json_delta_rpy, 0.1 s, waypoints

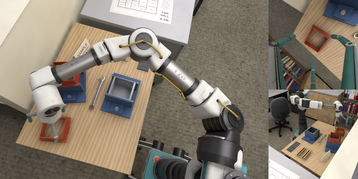R 702 -17 140, 24 16 -96, -94 -21 -27, 146, tips 0 -80 199, 69 40 200, -69 39 199. Base. Camera 374 27 987, 2 -37 -93, -95 -31 10

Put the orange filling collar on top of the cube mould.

{"arm": {"position": {"x": 9.5, "y": 3.1, "z": -70.0}, "rotation": {"roll": -9.0, "pitch": 12.5, "yaw": -1.0}, "thumb": {"thumb_x": 0.0, "thumb_y": 0.3, "thumb_z": 0.5}, "index": {"index_x": 0.2, "index_y": 0.3, "index_z": -0.1}, "middle": {"middle_x": -0.6, "middle_y": 0.1, "middle_z": 0.2}}, "base": {"forward": 0.1, "left": -0.9, "turn_left": 0.0}}
